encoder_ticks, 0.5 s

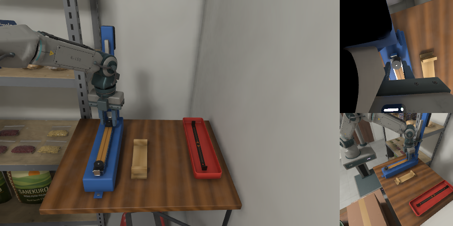R joints -27 43 24 76 -17 63 -26, 515 415 87, 1 5 -100, 98 -20 0, 33. Torso joints 469. Base. Camera 636 -306 575, 12 84 -53, 99 -10 7
1738,2537,2325,2907,1860,2763,1756,33,469,0,0,2048

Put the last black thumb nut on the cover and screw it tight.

1812,2589,2467,2869,1764,2827,1172,32,469,0,0,2048
